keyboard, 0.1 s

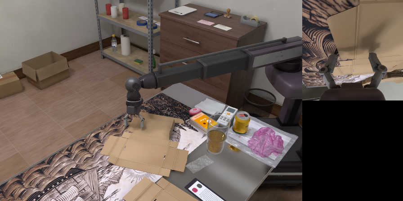R -82 829 971, 0 94 -35, 97 -8 -23, 65. Camera 844, 0 58 82, 100 0 0

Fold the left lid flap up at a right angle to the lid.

> f3 i4
